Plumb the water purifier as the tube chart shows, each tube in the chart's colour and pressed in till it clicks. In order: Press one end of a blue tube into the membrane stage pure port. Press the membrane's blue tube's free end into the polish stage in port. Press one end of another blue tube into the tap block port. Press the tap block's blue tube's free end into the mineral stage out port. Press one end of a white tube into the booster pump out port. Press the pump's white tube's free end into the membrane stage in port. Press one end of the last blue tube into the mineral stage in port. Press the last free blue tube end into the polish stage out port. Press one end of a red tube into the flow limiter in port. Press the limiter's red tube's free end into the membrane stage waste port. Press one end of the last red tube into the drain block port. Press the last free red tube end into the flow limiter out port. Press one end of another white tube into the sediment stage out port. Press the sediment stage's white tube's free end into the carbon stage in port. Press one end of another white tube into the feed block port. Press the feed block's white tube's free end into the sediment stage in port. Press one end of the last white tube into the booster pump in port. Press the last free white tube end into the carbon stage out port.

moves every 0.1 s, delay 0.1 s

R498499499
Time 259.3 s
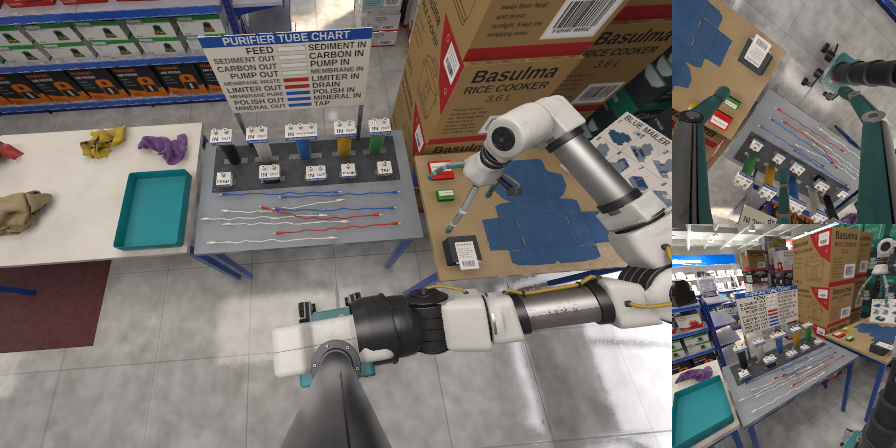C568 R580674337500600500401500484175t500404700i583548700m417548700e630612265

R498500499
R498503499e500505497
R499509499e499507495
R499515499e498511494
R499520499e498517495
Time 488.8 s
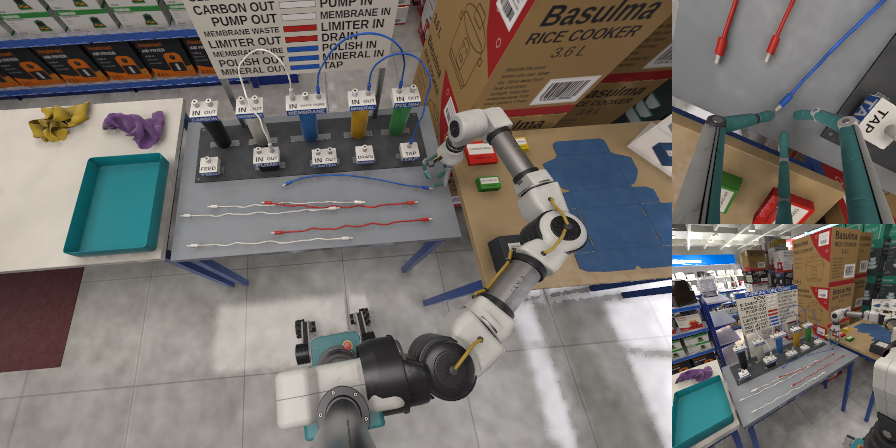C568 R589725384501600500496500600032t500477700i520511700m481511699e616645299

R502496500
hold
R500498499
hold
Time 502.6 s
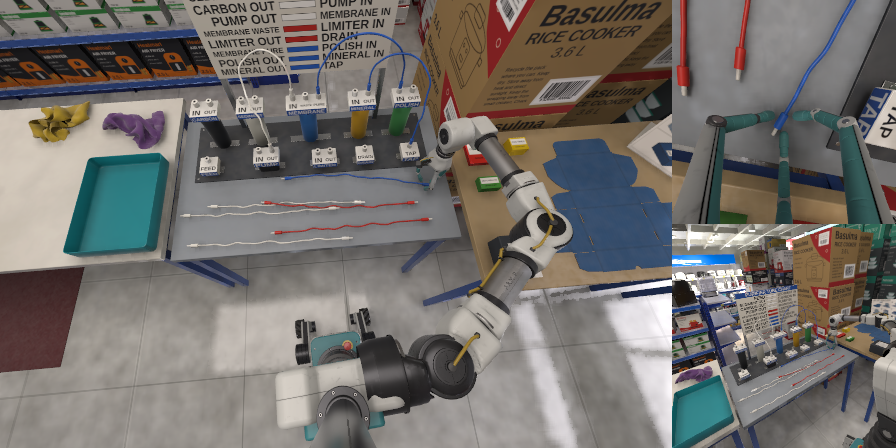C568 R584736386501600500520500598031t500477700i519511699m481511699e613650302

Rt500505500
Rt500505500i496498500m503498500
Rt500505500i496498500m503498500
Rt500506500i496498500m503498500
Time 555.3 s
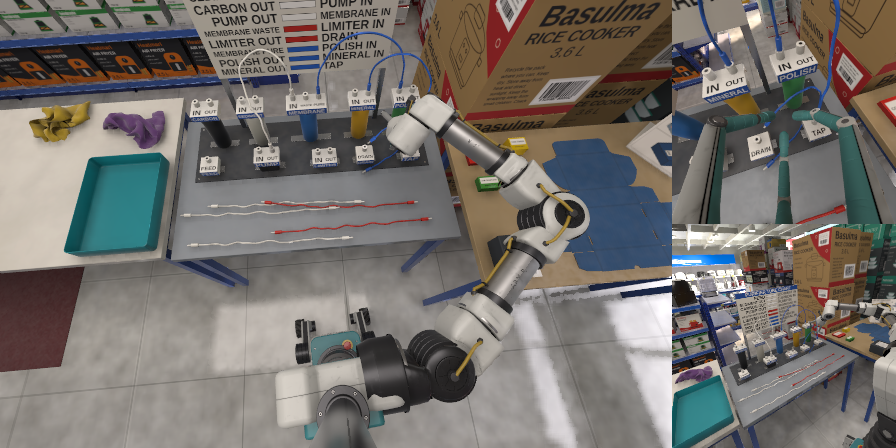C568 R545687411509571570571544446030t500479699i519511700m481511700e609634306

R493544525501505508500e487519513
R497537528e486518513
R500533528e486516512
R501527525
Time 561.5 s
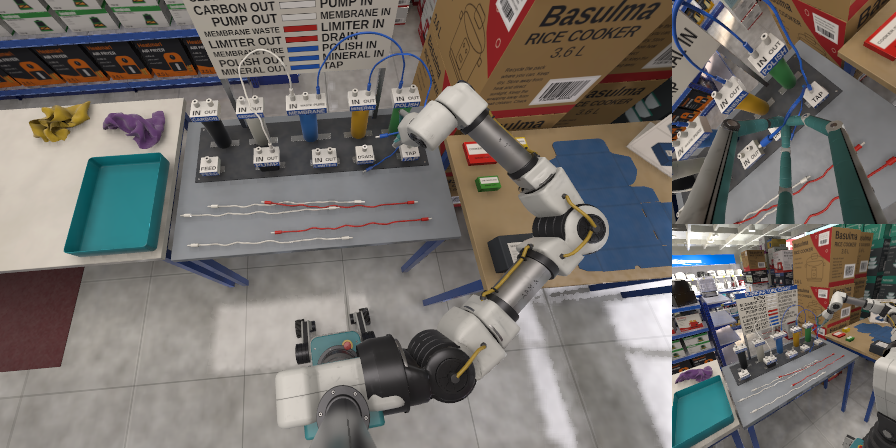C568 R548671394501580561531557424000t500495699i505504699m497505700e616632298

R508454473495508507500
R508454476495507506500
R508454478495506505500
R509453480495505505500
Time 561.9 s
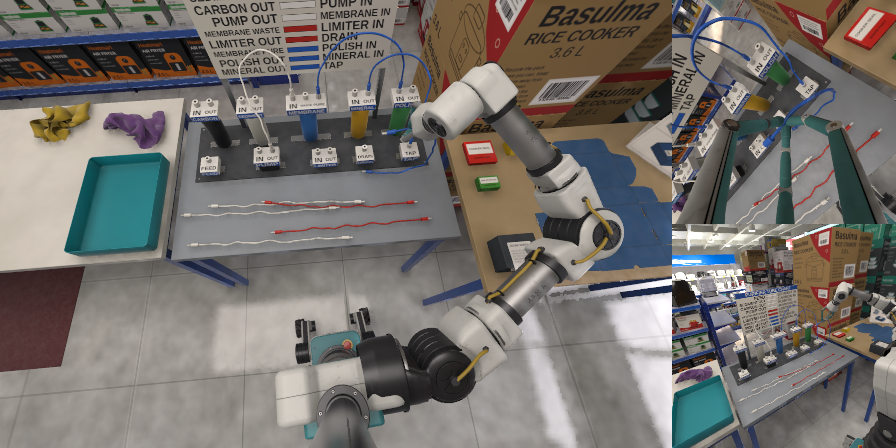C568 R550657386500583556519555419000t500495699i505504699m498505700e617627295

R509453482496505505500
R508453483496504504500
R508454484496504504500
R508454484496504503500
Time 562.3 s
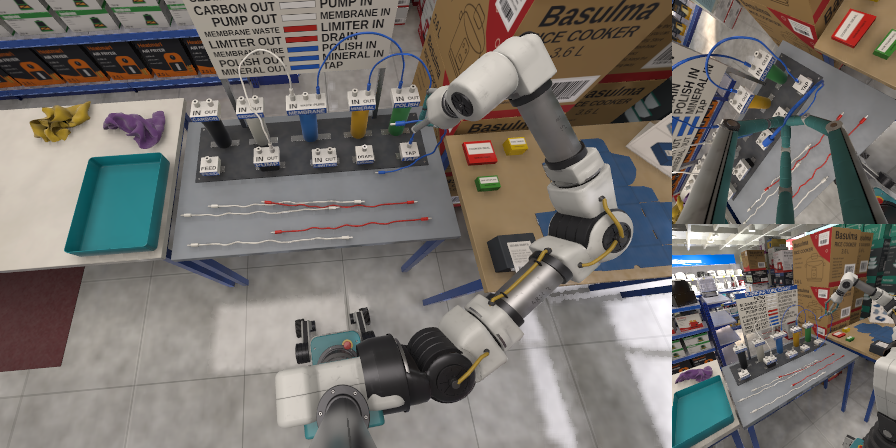C568 R553642380498585552512552415000t500495699i505504699m498505700e617623294

R508453485496505503500e494480497
R508454484496504503500
R507459486497504503500
R505466488498503503500
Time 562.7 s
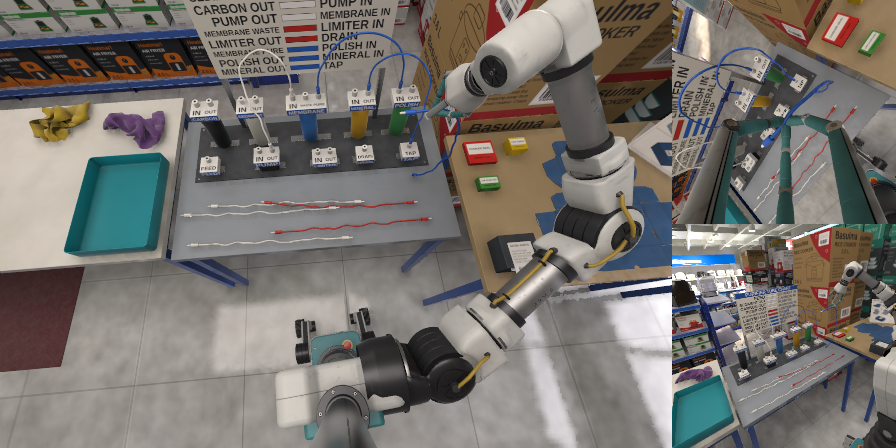C568 R556627375497588548506548413000t500495699i505504699m498505700e614616294

R503478492
R501488495499501500500
hold
hold
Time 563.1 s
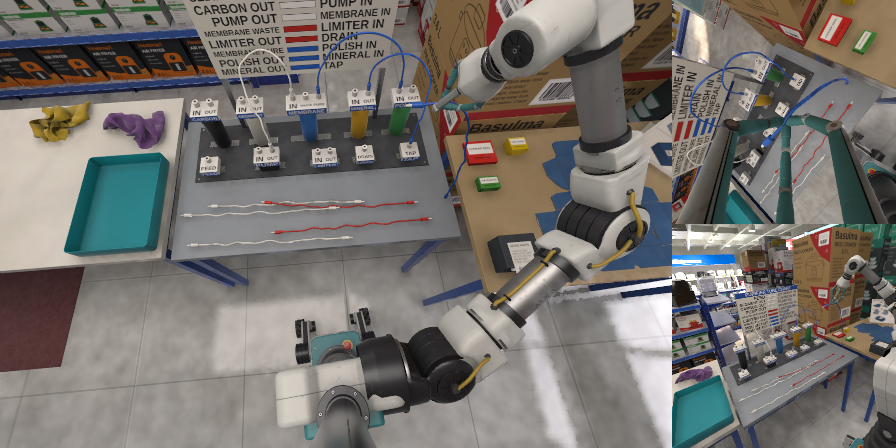C568 R558620373496588547503547412000t500495699i505504699m498505700e613612294

hold
hold
hold
hold
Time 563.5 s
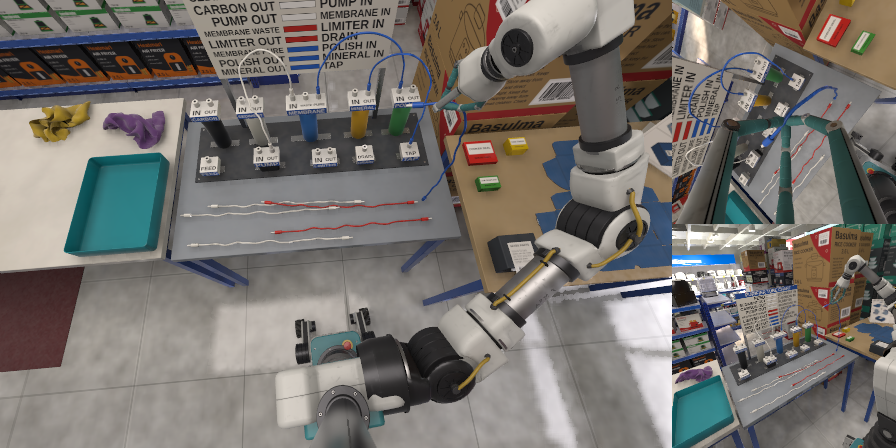C568 R558620373496588547503547412000t500495699i505504699m498505700e612612294

hold
hold
hold
hold
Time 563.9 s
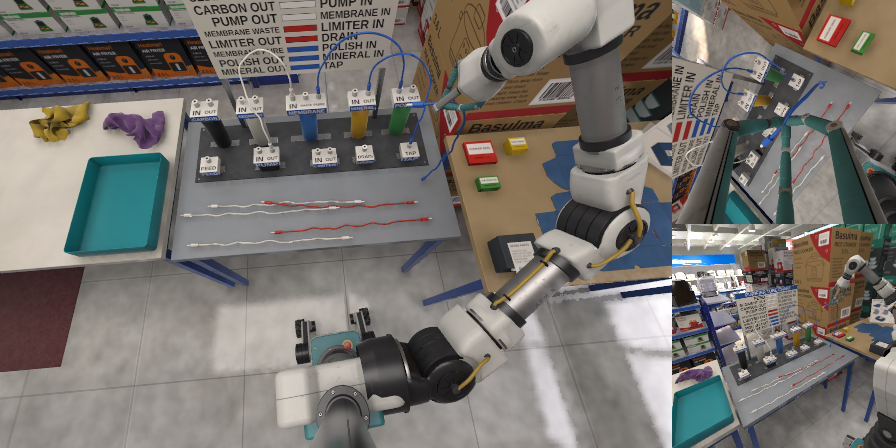C568 R558620373496588547503547412000t500495699i505504699m498505700e612612294

hold
hold
hold
hold
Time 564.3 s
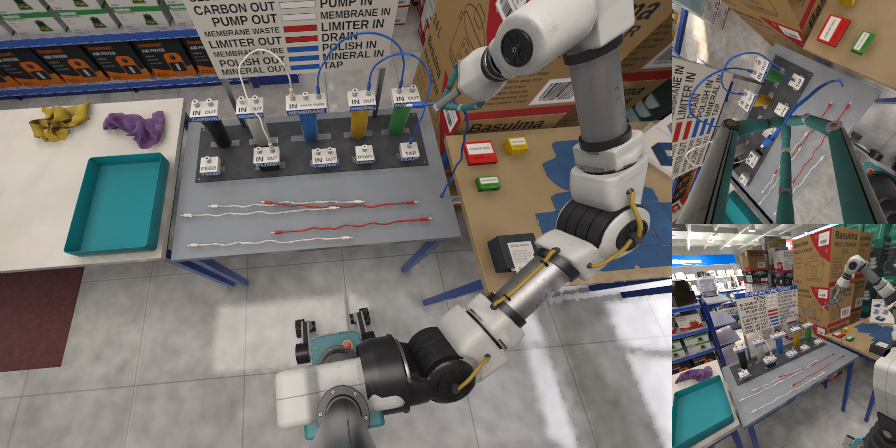C568 R558620373496588547503547412000t500495699i505504699m498505700e612612294

hold
hold
hold
hold
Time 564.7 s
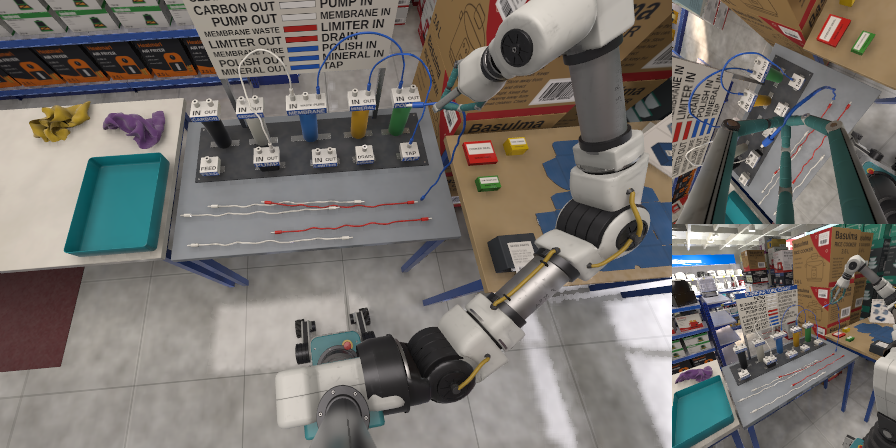C568 R558620373496588547503547412000t500495699i505504699m498505700e612612294

hold
hold
hold
hold
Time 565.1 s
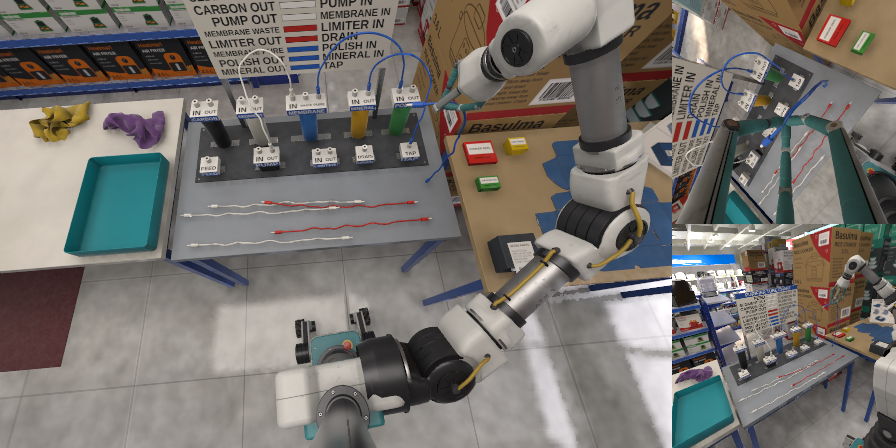C568 R558620373496588547503547412000t500495699i505504699m498505700e612612294

hold
hold
hold
hold
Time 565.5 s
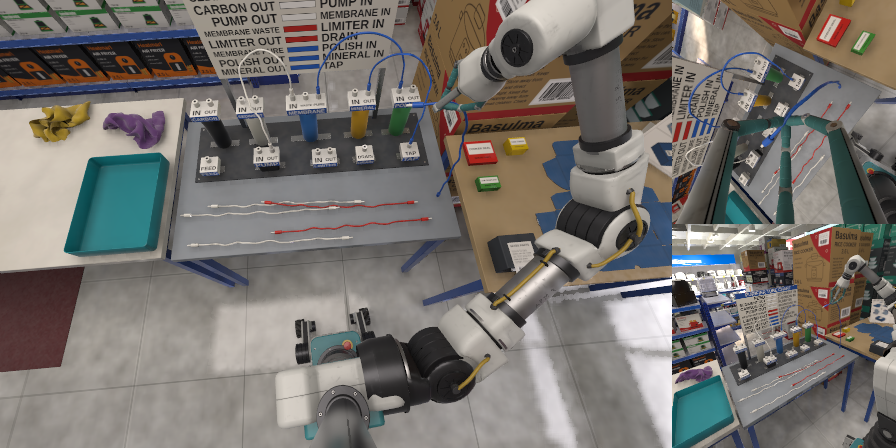C568 R558620373496588547503547412000t500495699i505504699m498505700e612612294

hold
hold
hold
hold
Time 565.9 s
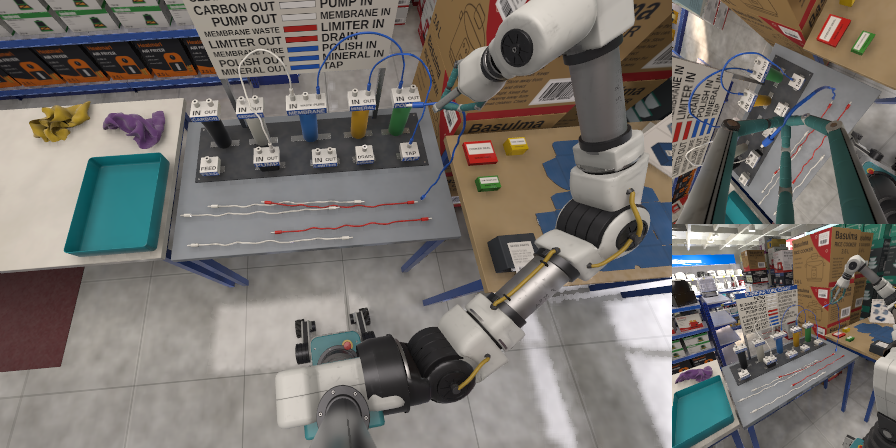C568 R558620373496588547503547412000t500495699i505504699m498505700e612612294

hold
hold
hold
hold
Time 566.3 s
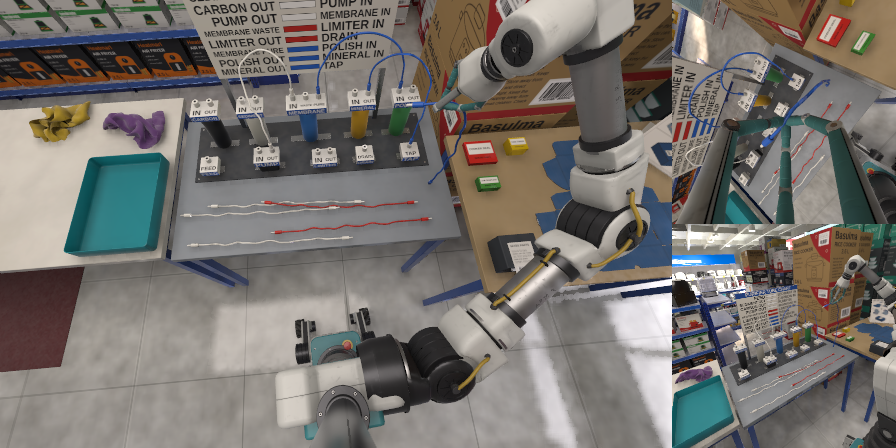C568 R558620373496588547503547412000t500495699i505504699m498505700e612612294

hold
hold
hold
hold
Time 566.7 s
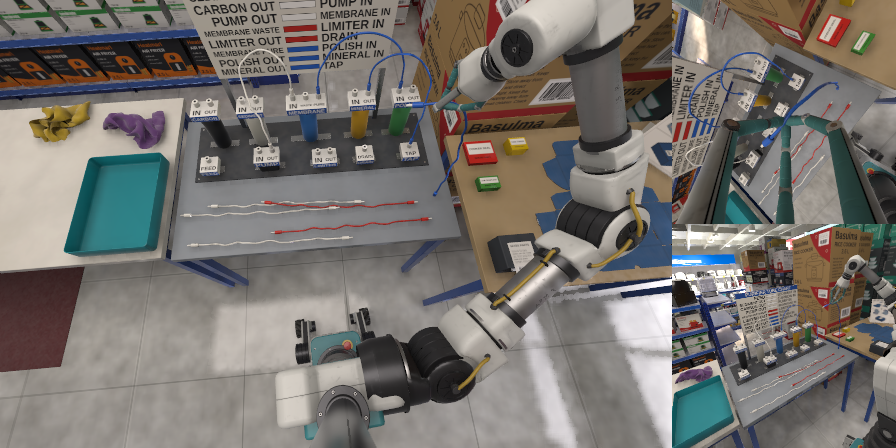C568 R558620373496588547503547412000t500495699i505504699m498505700e612612294

hold
R488503503499500501500
R477508508498501501500
R466512512497501502500
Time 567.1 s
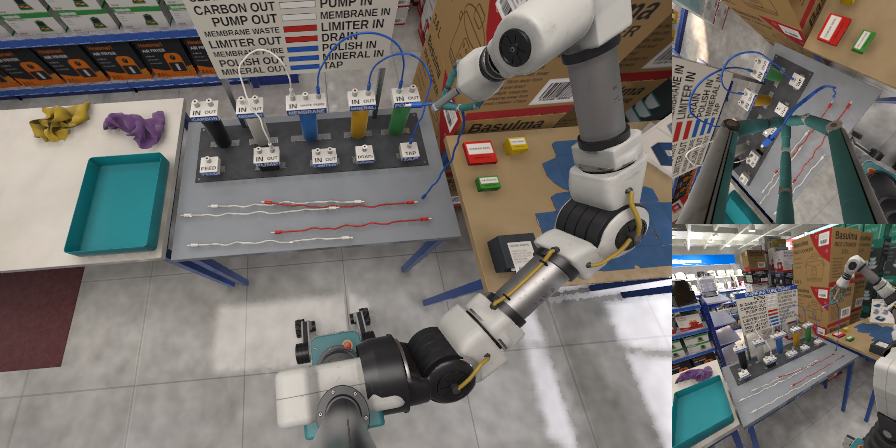C568 R556621373496589546503546411000t500495699i505504699m498505700e612612294

R462514514497501502500
R461515514497501502500
R461517513497501502500
R459519512496501502500
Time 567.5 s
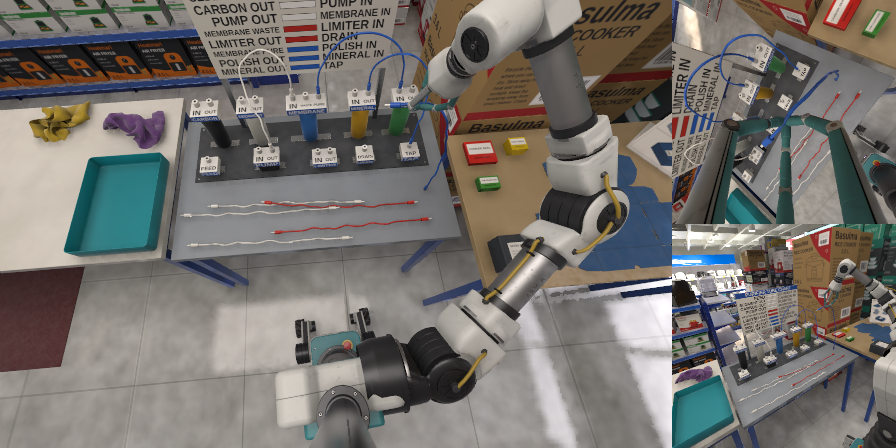C568 R544626378494590543501543410000t500495699i505504699m498505700e606611300

R459521511496500501500
R458523508496500501500
R458526506495500501500
R458529504495500501500
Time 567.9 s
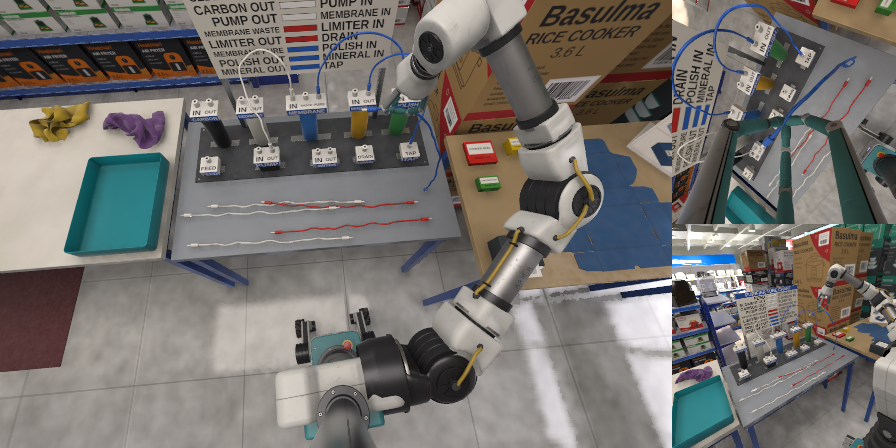C568 R531634382493592538499538408000t500495699i505504699m498505700e598611307

R458531503494499500500
R459532502494499500500
R459533501494499500500e475507517
R459533500494499500500
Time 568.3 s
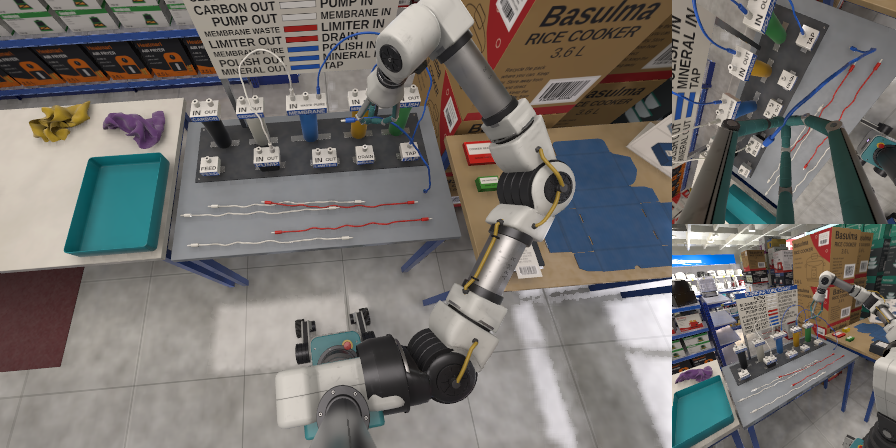C568 R518645383493595532500532405000t500495699i505504699m498505700e590614313

R459533500494499500500
R460534500494499499500
R460535500494499499500
R461535499495498499500
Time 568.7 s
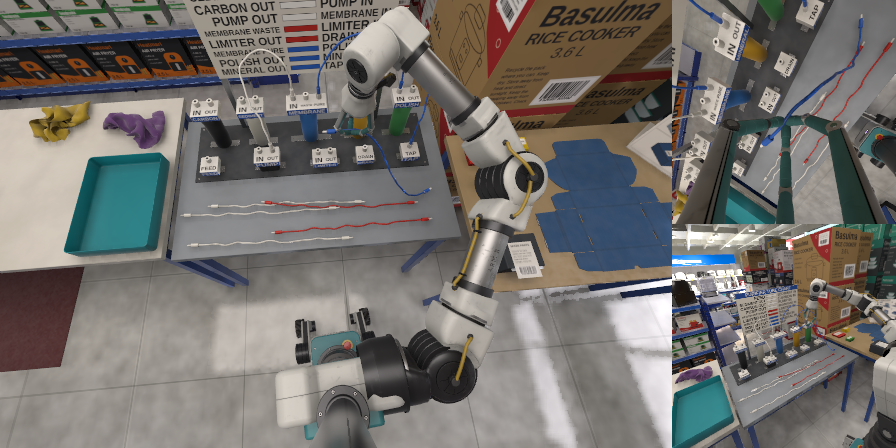C568 R505657383493597524501525403000t500495699i505504699m498505700e581616319

R461535498495498499500
R462536498495499499500
R462537499495499499500
R462537499496499499500
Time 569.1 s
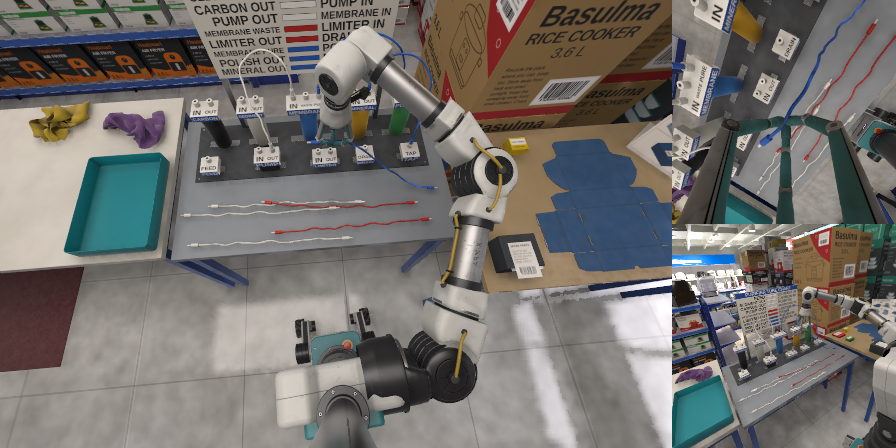C568 R492669382494598518503518402000t500495699i505504699m498505700e571621324

R463537498496498499500
R463537497496498499500
R463537498496499499500
R464538497496499499500
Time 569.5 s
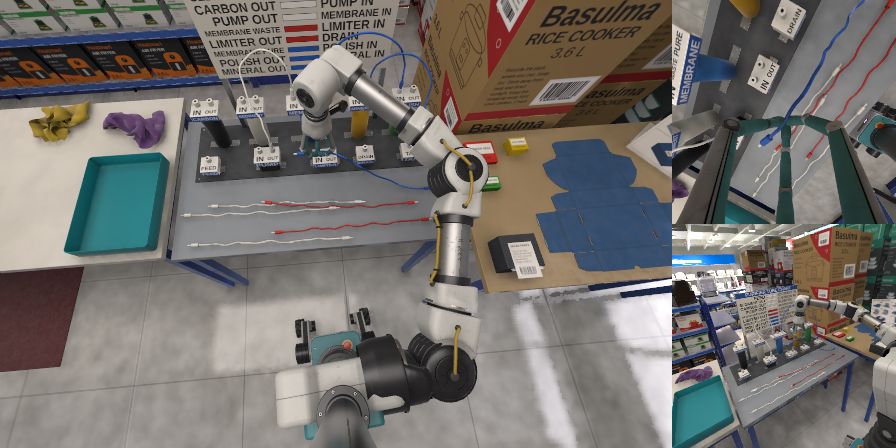C568 R480682382495599513505513401000t500495699i505504699m498505700e560626327

R465537497496499499500
R467537497496499499500
R468536497497499499500
R469537497497499499500
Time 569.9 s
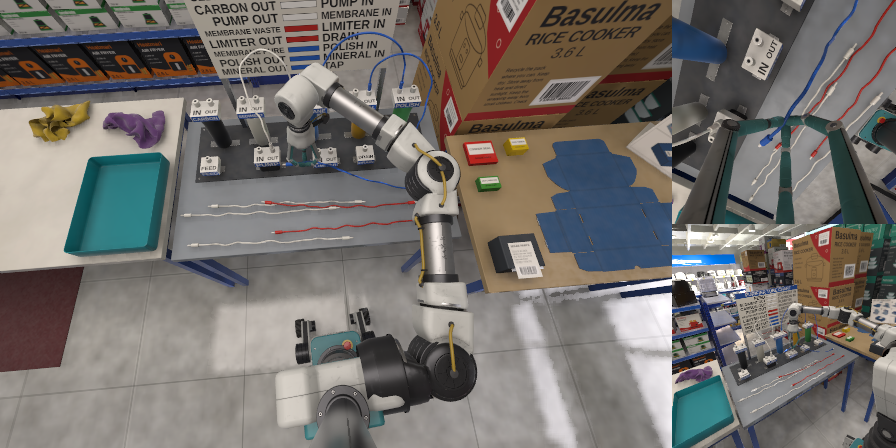C568 R469695381497600507506508400000t500495699i505504699m498505700e549632330

R470536496
R471536496498499499500
R472535495
R473535495498500499500
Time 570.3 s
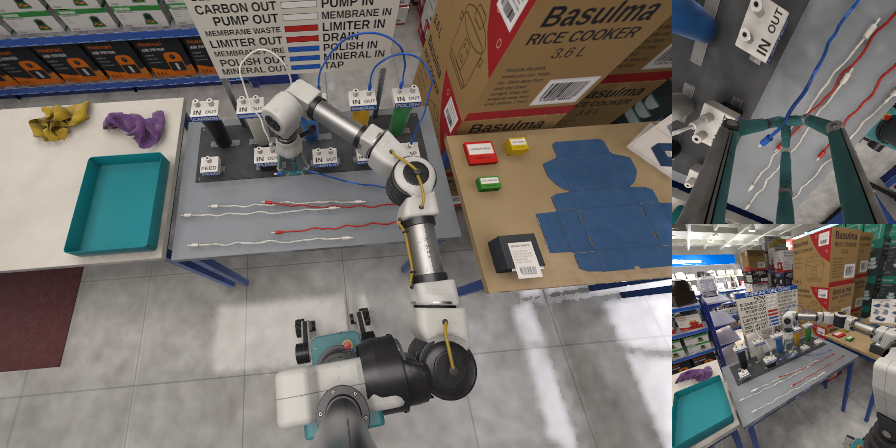C568 R460707380498600504507504400000t500495699i505504699m498505700e539639330

R474535495
R474535496499500499500
R474535496499500499500
R474534496499499499500
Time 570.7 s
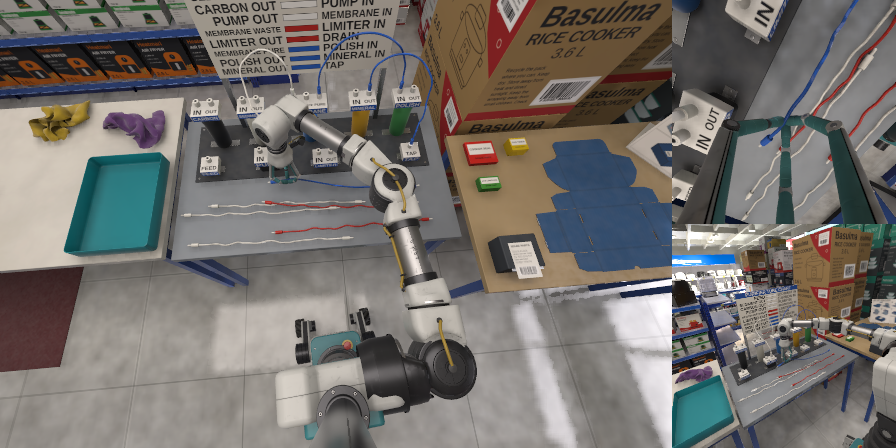C568 R452719379499600502507502400000t500495699i505504699m498505700e529645329

R474534496
R477531496499500500500
R480528496
R484523497
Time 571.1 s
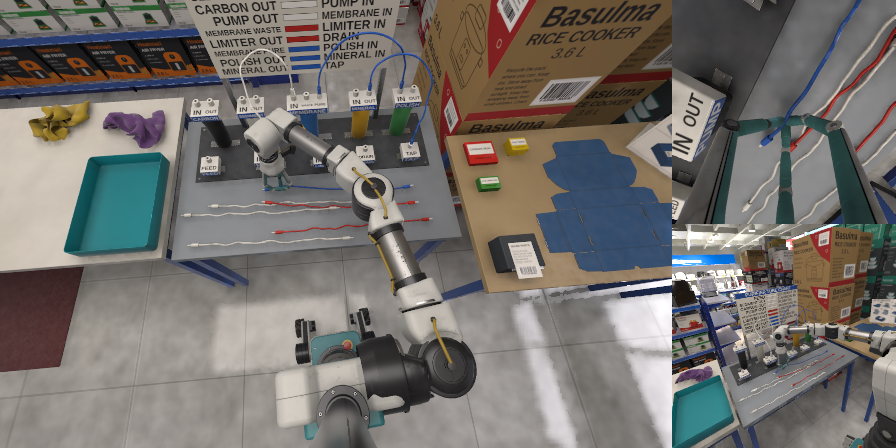C568 R444730378500600500508500400000t500495699i505504699m498505700e518651327

R488519497
R492512498
hold
hold
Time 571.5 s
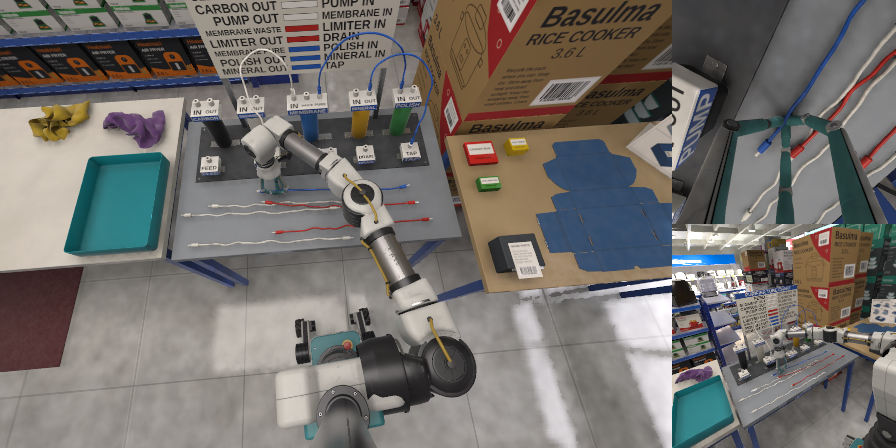C568 R440737378499600500507500400000t500495699i505504699m498505700e513655325

hold
hold
Rt500518492i478486488m522484487
Rt500509495i487491493m512490492
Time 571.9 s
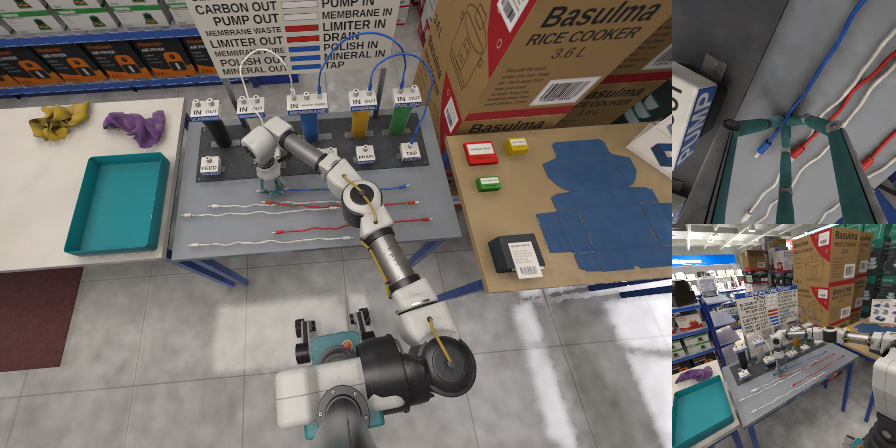C568 R440737378499600500508500400000t500495699i505504699m498505700e512656325

Rt500493499i503501498m495499498
Rt500483501i514507500m484506500
Rt500484501i516508501m482507501
Rm486507502
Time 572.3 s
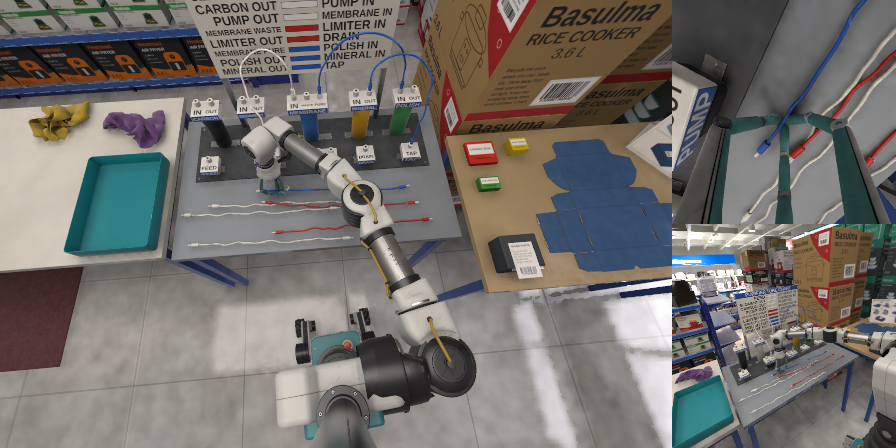C568 R440737378499600500508500400017t500483699i513508698m488507698e512656325

Rt500497501i504502501m496502501
hold
Rt500501500i499500500
Ri499500500
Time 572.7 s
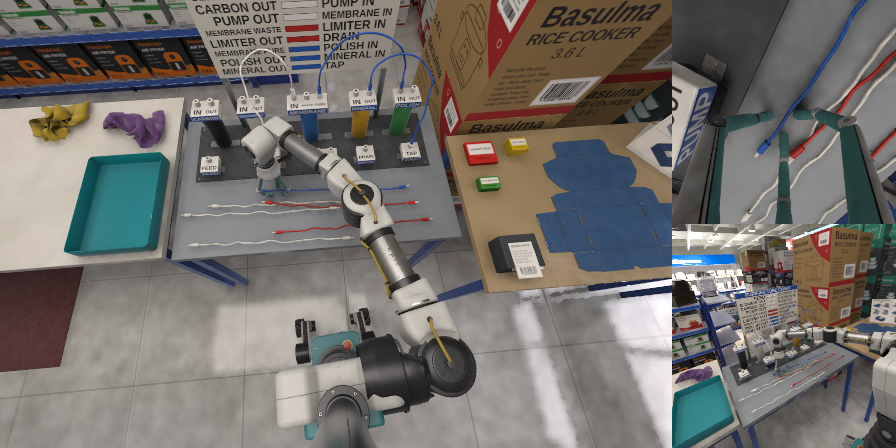C568 R440737378499600500508500400033t500477700i520511699m480511700e512656325

hold
hold
R500496499m501500499
R499486499
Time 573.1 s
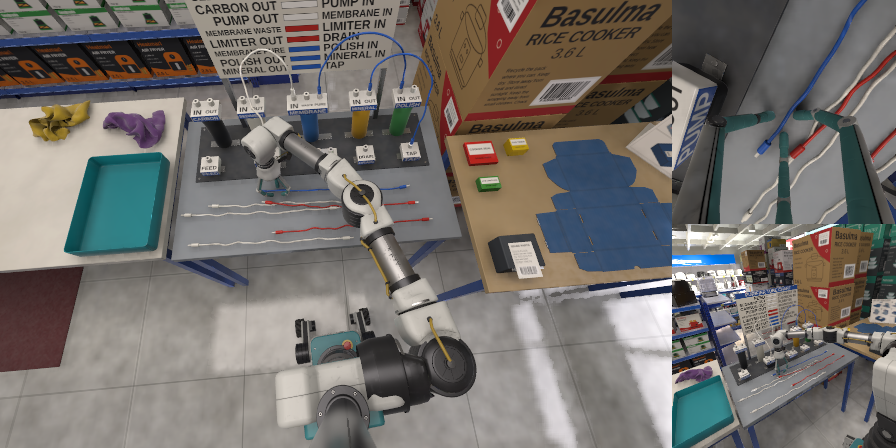C568 R440737378499600500508500400032t500478699i520511699m480511700e512656325

R495475498
R480470496
R465473495500501499500
R458480494500502499500
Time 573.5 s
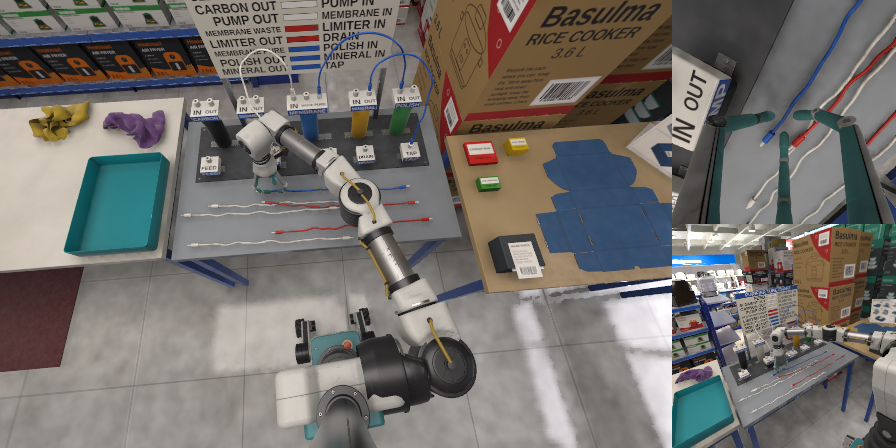C568 R436730378499600500507500400032t500478699i520511699m481511699e510652324

R467488493
R482494494
hold
hold
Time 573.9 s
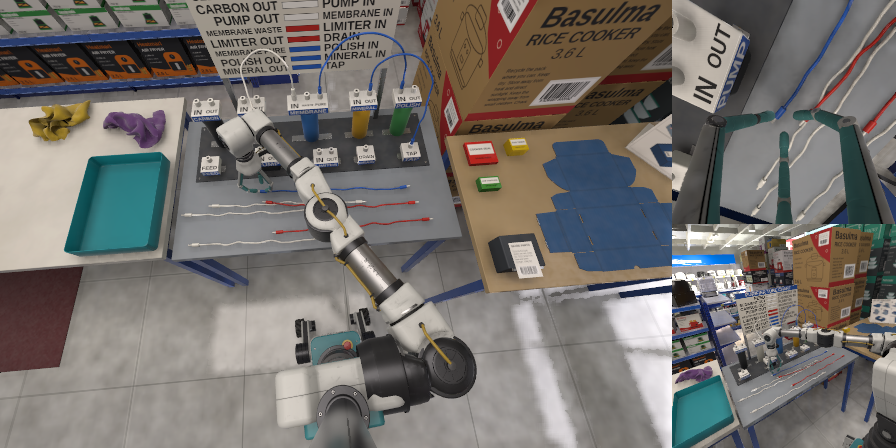C568 R427726377500600500506500400032t500478699i520511699m481511699e491650314

hold
hold
hold
hold
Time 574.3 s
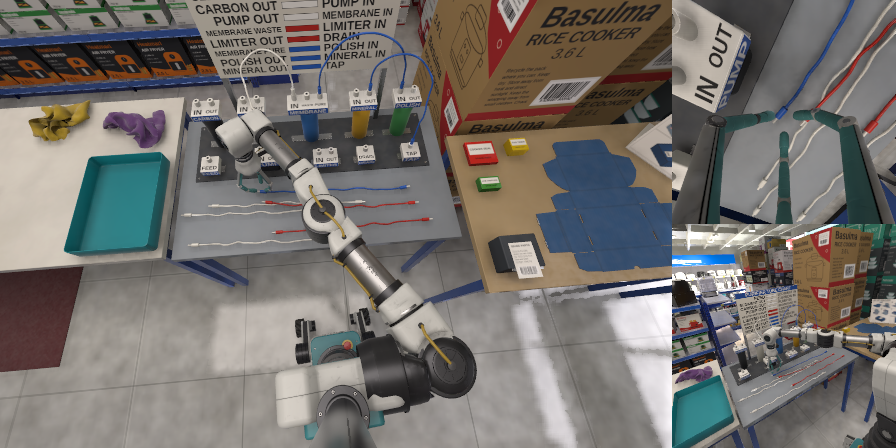C568 R427726377500600500506500400032t500478699i520511699m481511699e490650312

hold
R503498497 B501501500
R505498496 B502502500
R507499495 B504504500
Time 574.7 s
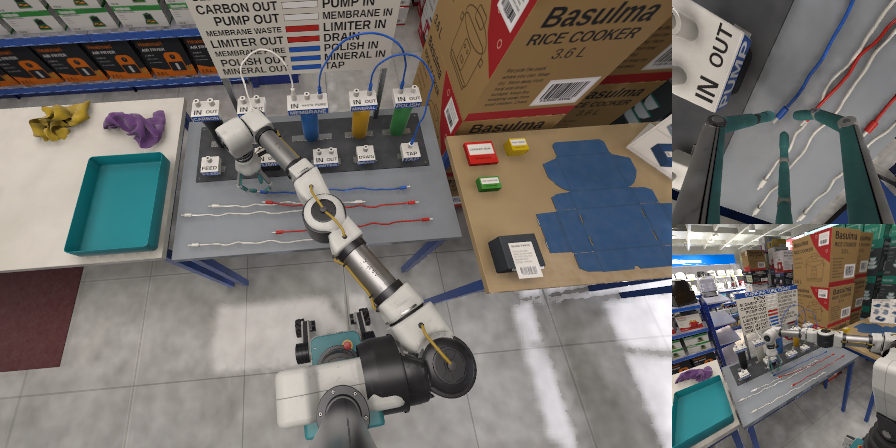C568 R427726377500600500506500400032t500478699i520511699m481511699e490650313

R508499493 B505506500
R509499491 B506507500
R511499490 B507508500
R513499489 B508509500
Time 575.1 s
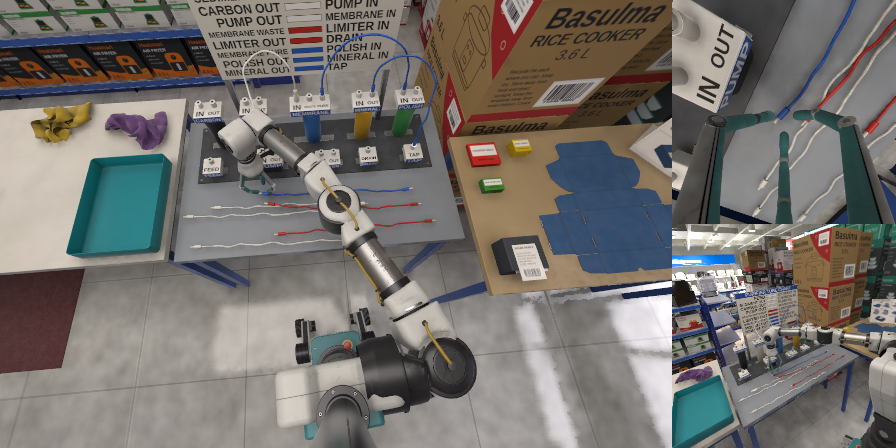C568 R429726375500600501506501400032t500478699i520511699m481511699e499650318

R515499489 B509510500
R515499488 B510511500
R516499488 B511511500
R517499488 B511512500
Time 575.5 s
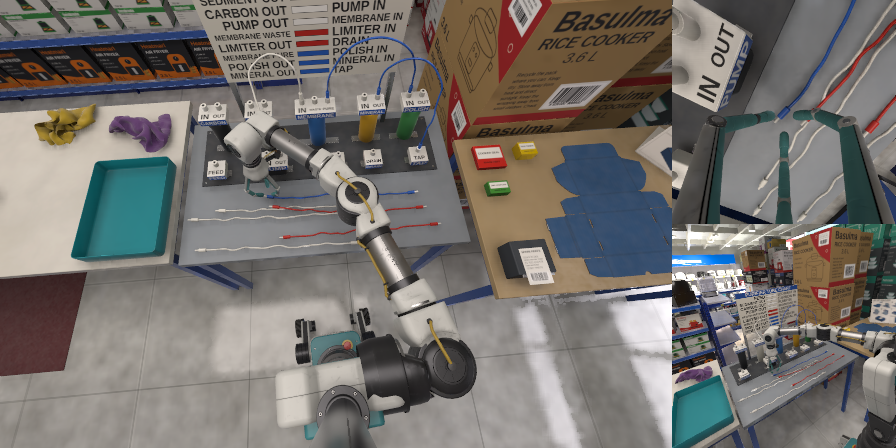C568 R434726372500600501506501400032t500478699i520511699m481511699e509650323

R517499487 B511512500
R517499487 B511512500
R516499487 B511512500
R517499488 B510511500
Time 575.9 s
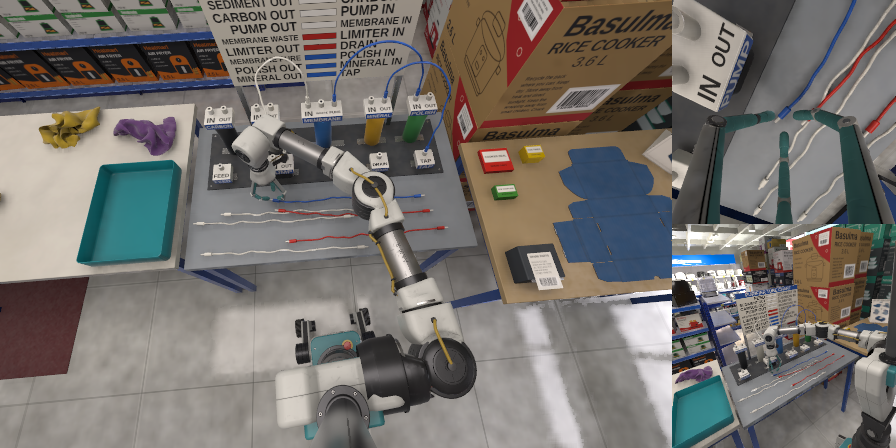C568 R439726368500600501506501400032t500478699i520511699m481511699e519649327

R516499489 B509510500
R515499489 B509510500
R513499490 B508509500
R510499491 B507508500
